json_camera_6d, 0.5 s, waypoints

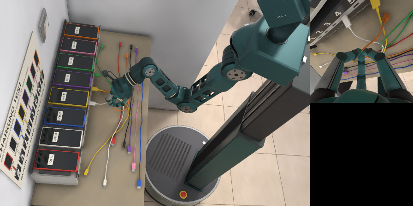R -180 0 1291, -42 55 72, 78 -19 59, 0, tips 0 -8 154, 7 4 154, -4 3 154. Base. Camera 1228, 17 -47 -87
{"arm": {"position": [-0.180, 0.000, 1.291], "rotation": [-0.464, -0.813, 0.351, 0.782, -0.189, 0.595], "gripper": 0.000, "thumb": [0.000, -0.008, 0.154], "index": [0.007, 0.004, 0.154], "middle": [-0.004, 0.003, 0.154]}, "base": [0.000, 0.000, 0.000]}

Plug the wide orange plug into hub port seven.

{"arm": {"position": [-0.171, -0.017, 1.247], "rotation": [-0.468, -0.810, 0.353, 0.749, -0.152, 0.644], "gripper": 0.000, "thumb": [0.000, 0.002, 0.149], "index": [-0.006, -0.003, 0.147], "middle": [0.006, -0.004, 0.147]}, "base": [0.000, 0.000, 0.000]}
